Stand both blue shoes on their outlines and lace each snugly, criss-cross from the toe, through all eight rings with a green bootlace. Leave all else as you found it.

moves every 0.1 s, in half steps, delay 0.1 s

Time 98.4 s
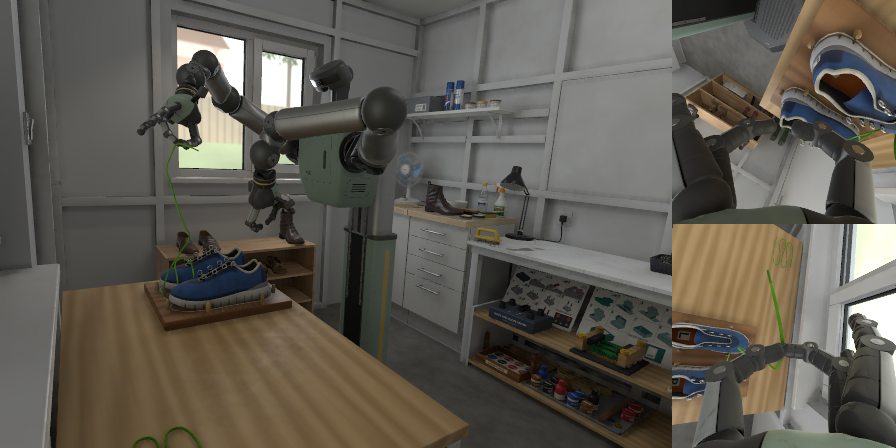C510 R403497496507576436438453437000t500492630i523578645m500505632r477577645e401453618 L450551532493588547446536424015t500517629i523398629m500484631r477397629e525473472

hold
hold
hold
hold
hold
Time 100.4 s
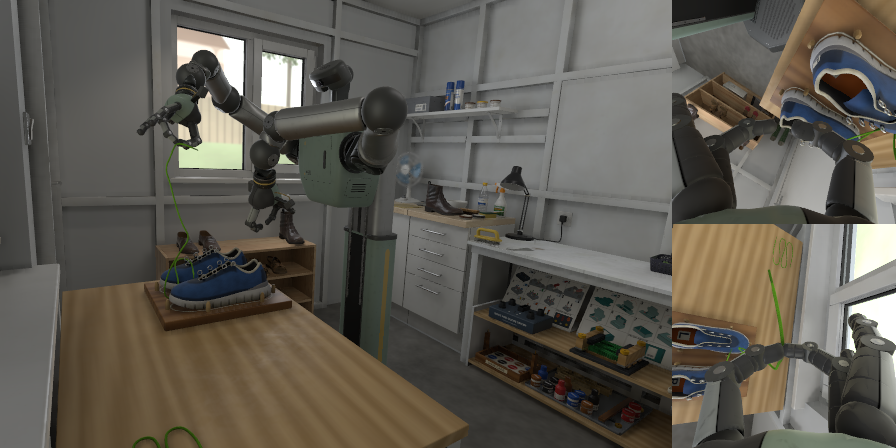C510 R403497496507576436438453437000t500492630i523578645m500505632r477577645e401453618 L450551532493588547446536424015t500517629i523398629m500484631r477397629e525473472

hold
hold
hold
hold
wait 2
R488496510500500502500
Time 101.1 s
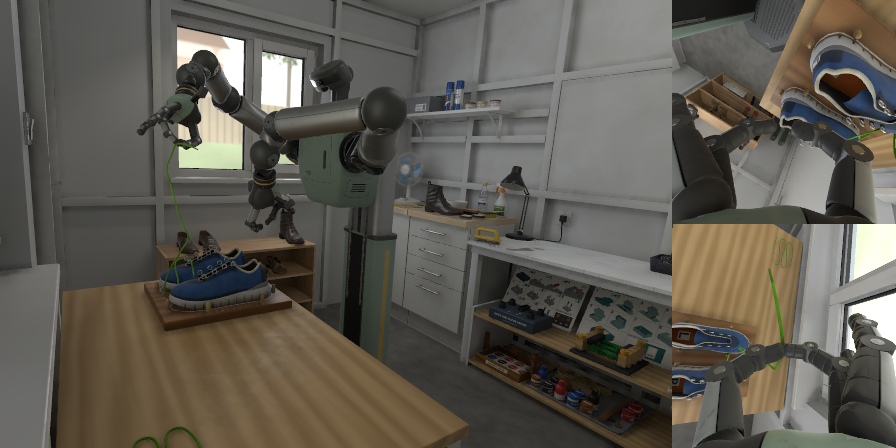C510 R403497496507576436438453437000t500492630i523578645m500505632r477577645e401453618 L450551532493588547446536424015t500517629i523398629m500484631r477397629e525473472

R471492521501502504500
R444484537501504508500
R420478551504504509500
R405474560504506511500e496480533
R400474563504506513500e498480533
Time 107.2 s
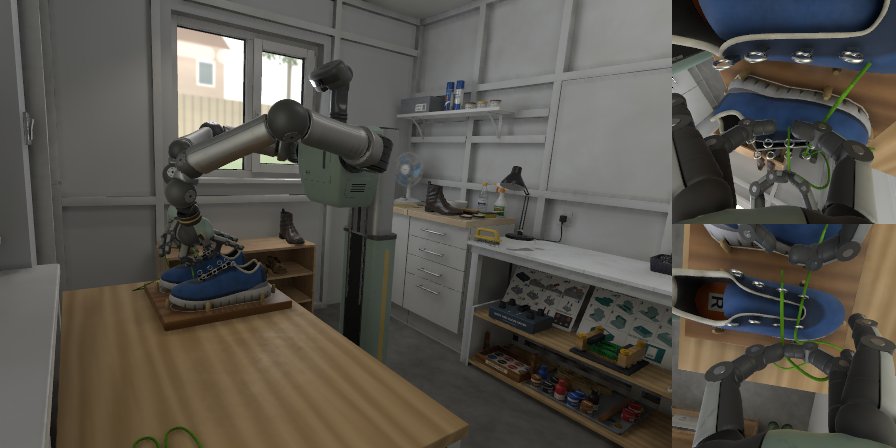C510 R393577547534589469433500426000t500492630i523578645m500505632r477577645e382487640 L409578529513588546419536454015t500517629i523398629m500484631r477397629e471479493

R506514491485496486500
R505506495491498494500
R502500500
hold
hold
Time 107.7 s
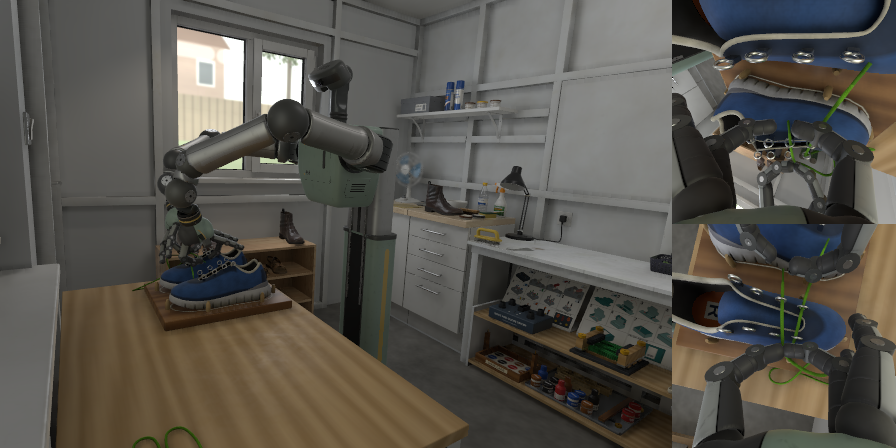C510 R393578545538586465434498425000t500492630i523578645m500505632r477577645e381491642 L409578529513588546419536454015t500517629i523398629m500484631r477397629e471479493

hold
L499500504496496501500
L497500507492490501500
L495500507486484502500
L496500509484480503500t500499500m500502500
L496504509488484502500t500498499i500501501m500503498
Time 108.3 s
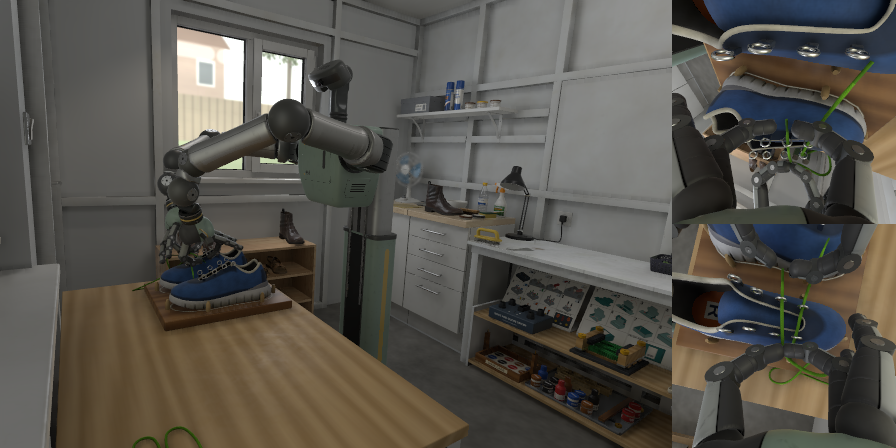C510 R393578545538586465434498425000t500492630i523578645m500505632r477577645e381491642 L407578531507592539424530442015t500517629i523398629m500485631r477397629e473479491

L499508506494492501500t500499500i500500499m500501500
L501506506t500499500
Li500499499
hold
Lt500499500m500502500
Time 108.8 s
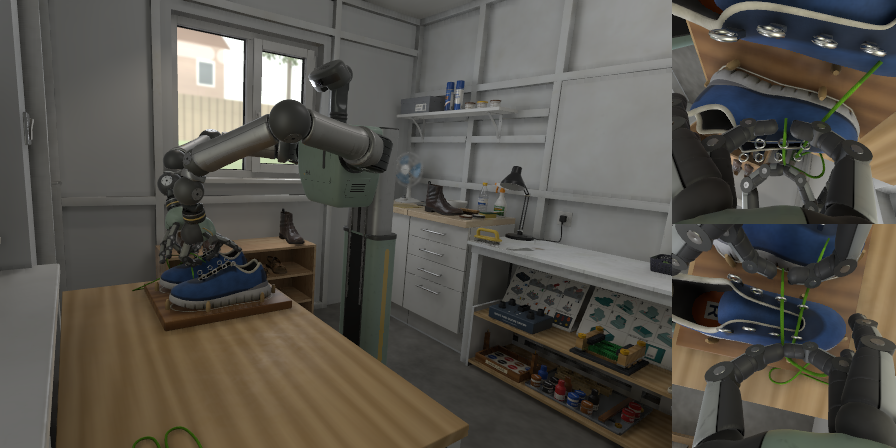C510 R393578545538586465434498425000t500492630i523578645m500505632r477577645e381491642 L407580531505593537426528439013t500516629i523397629m500486631r477397629e472479491

Lt500495500m500505500
L502498500
Lt500495500m500505500
Lt500496500m500505500
Lt500496500m500505500
Lt500496500m500504500
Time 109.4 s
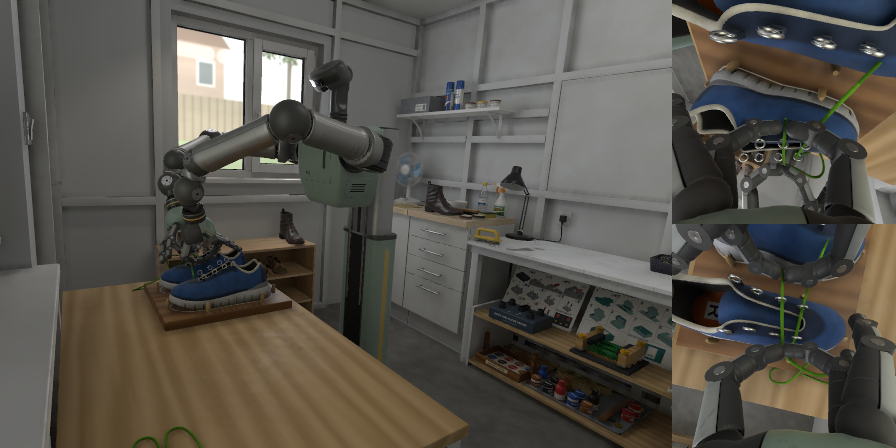C510 R393578545538586465434498425000t500492630i523578645m500505632r477577645e381491642 L407580531505593537426528439001t500511629i523397629m500492631r477397629e472479491

Lt500496500m500505500
Lt500495499m500506499
Lt500495499
Lt500497498m500505497
Lt500494495i500504504m500510493r500502502
Lt500491493i500506505m500516489r500506505
Lt500489493i500506505m500517488r500507506
Lt500490493i500506505r500507506
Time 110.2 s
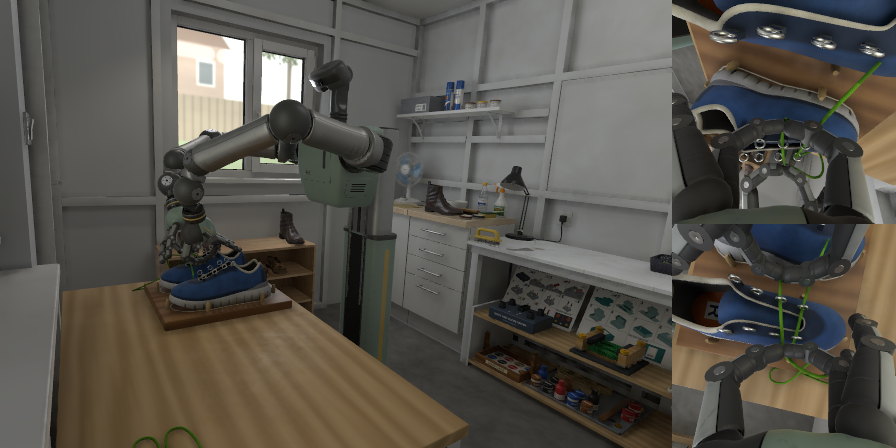C510 R393578545538586465434498425000t500492630i523578645m500505632r477577645e381491642 L407580531505593537426528439000t500508630i523401632m500494632r477401632e472479491

Li500506505r500506505
Rt500509494m500485490 Li500507505r500507505
R502504502499500496500t500507495i500499500m500488492 Li500507505
R502510502497502494500t500506496m500490494 Lr500504503
R502514502497504492500t500505497m500492495 Li500505503r500504502
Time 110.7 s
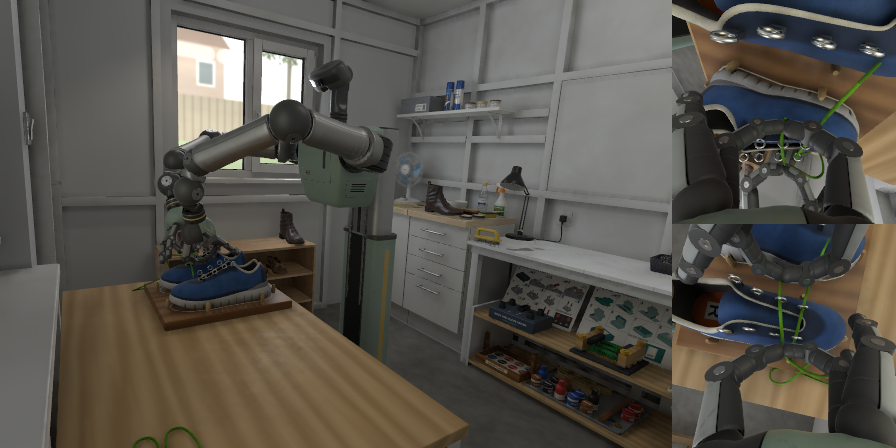C510 R393579545539585465434499425000t500492630i523577645m500505632r477577645e381493643 L407580531505593537426528439000t500508630i523410639m500494632r477410639e472479491

R500514502497504492500t500504497i500503499m500493496r500502499
R500508502i500506498r500505498 Lr500502501
Ri500508496m500494496r500508496 Li500503502r500504502
Rt500503498i500508495m500495497r500509495 Li500503502r500505503
Ri500508495r500509495
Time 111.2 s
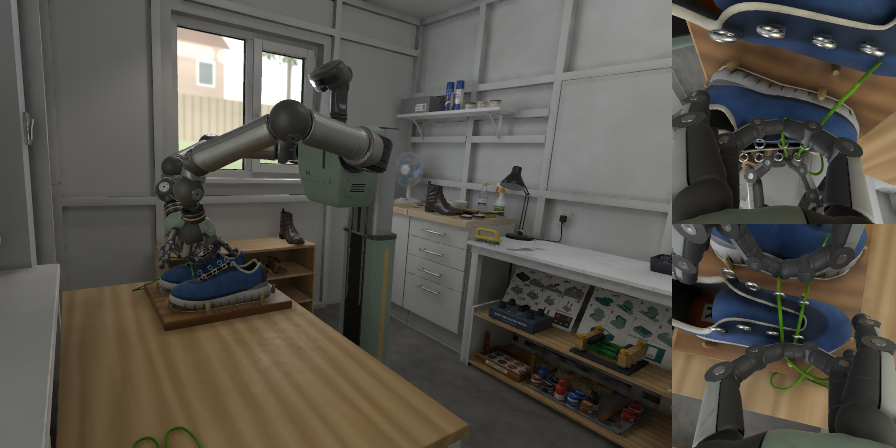C510 R393581545542582462433501426000t500491630i523583643m500505632r477583643e381495644 L407580531505593537426528439000t500508630i523415642m500494632r477414642e472479491

Ri500508495r500508495 Li500501500
Ri500507496r500507496 L506494497494502499500e492484512
Ri500505497r500505497 L511488492487506498500e489476516
Ri500504497r500504497 L520480486479510498500i500502501e487470521
Ri500503498m500496497 L527476479473510497500i500504502e492460522
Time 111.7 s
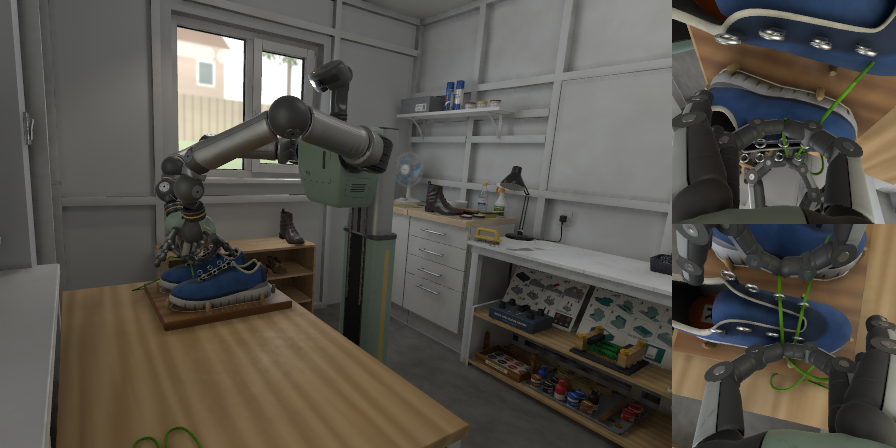C510 R393581545542583462433500426000t500492630i523593636m500504632r477594636e381495643 L409578530508595529424524440000t500508630i523417643m500494632r477418644e471475494

Rr500502498 L533464472471508499500e503452516
Ri500502499 L539458467474502501500e517452505
Rr500502499 L535464469484498501500
L527476479492496501500i500501500
L514486489t500494495i500496498m500511492r500495497
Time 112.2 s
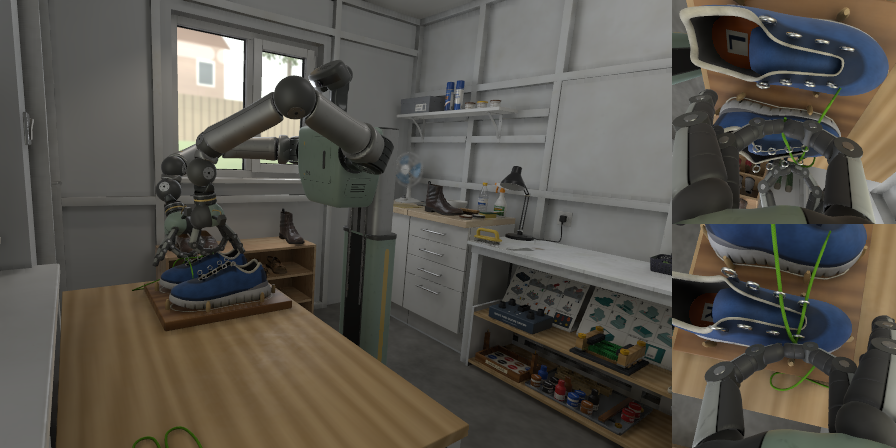C510 R393581546542583462432500426000t500492630i523596634m500505632r477596634e381496644 L416570522508599511423513438000t500508630i523420645m500494632r477418644e477464494

Ri500500499 Lt500502498i500487492m500500496r500486491
Ri500501499 L500494502t500508499i500481488m500492498r500485490
Ri500501499 Lt500509499i500482487m500490499r500487491
L495498507498500500500t500509500i500487490m500490500r500490492
L488504514500500500500t500505500m500495500r500493494
